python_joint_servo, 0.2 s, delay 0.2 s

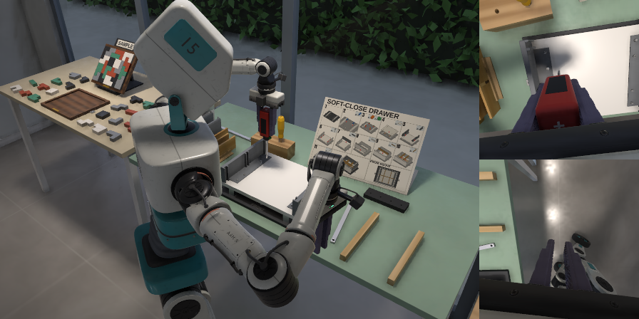R joints 107 82 -85 123 -75 107 113, 330 -360 214, -1 0 -100, -94 -35 0, 18. L joints 108 53 -92 103 104 -99 -98, 444 256 216, 0 -1 -100, 51 -86 0, 42. Torso joints 401. Base. Camera -115 -1039 1027, 27 79 -56, 94 -35 -4
right.servo_j([1.868, 1.425, -1.486, 2.149, -1.313, 1.863, 1.977])
right.gripper.move(0.018)
left.servo_j([1.879, 0.918, -1.608, 1.797, 1.809, -1.727, -1.711])
left.gripper.move(0.042)
torso.move(0.401)
base.move(0.000, 0.000, 0.000)

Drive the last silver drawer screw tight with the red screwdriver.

right.servo_j([1.869, 1.425, -1.485, 2.150, -1.313, 1.864, 1.978])
left.servo_j([1.856, 1.024, -1.616, 1.871, 1.781, -1.721, -1.749])
left.gripper.move(0.032)
